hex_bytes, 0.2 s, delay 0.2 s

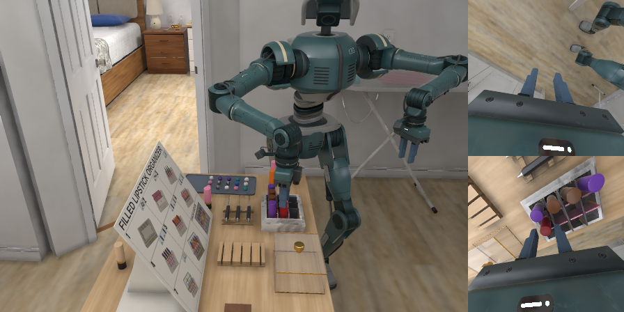R 143 641 995, 0 100 0, 31 0 95, 33. L 584 607 1207, 0 100 1, -36 -1 93, 33. Base. Camera 736, -1 44 90, 100 1 0

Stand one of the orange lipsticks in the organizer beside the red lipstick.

A578C57737F581398B9F4800800800800800800B44800800800
